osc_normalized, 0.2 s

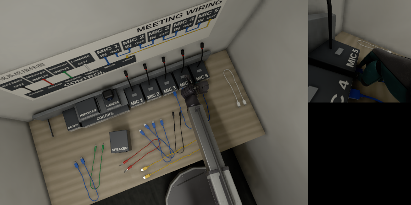R 843 -270 32, 28 -8 -96, -23 -97 2, 0, tips 11 38 120, 16 64 123, 7 32 72, -8 28 68, -17 29 61. Base. Camera 626 146 1404, 17 -7 -98, -42 -91 0

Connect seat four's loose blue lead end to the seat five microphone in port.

[-0.005, 0.002, -0.001, 0.000, 0.000, 0.000, 1.00, -0.031, -0.088, 0.031, -0.012, 0.101, 0.025, 0.000, 0.000, 0.000, -0.006, 0.000, 0.006, 0.006, 0.000, -0.006, 0.000, 0.000, 0.000]
